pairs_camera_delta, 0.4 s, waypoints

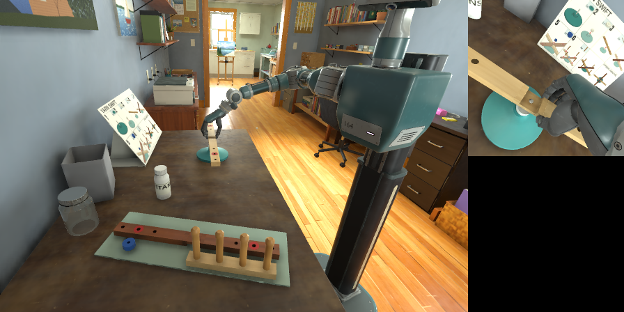R -109 -100 1155, -5 91 40, -98 3 -20, 30, tips 15 27 124, 21 72 125, 4 71 125, -13 71 122, -28 69 110. Base. Camera 1318, 3 -89 -46

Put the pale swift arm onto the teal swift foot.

position x=+1 y=+0 z=+1 rotation rx=-0.3 ry=+0.1 rz=+0.0 grip=-14 thumb thumb_x=+3 thumb_y=+34 thumb_z=-14 index index_x=+0 index_y=-14 index_z=-4 middle middle_x=+0 middle_y=-14 middle_z=-6 ring ring_x=+0 ring_y=-5 ring_z=-1 little little_x=+0 little_y=+0 little_z=+0 | base forward=+0 left=-1 turn_left=+0.0
